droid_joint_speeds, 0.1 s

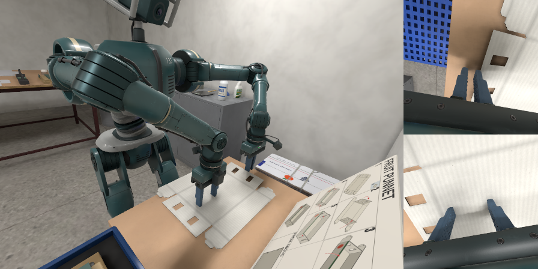R joints 97 6 -123 94 -85 58 -95, 409 4 844, 1 0 -100, 1 100 0, 60. L joints 97 52 -122 109 -95 65 56, 417 252 858, 0 3 -100, -3 -100 -3, 12. Torso joints 408. Base. Camera 696 -373 1274, -61 68 -41, 72 69 9

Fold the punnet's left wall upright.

[0.00, 0.00, 0.00, -0.01, 0.00, 0.00, 0.00, 0.45, 0.06, 0.06, 0.09, 0.07, 0.12, 0.02, -0.07, 0.88, 0.000, 0.000, 0.000, 0.00]
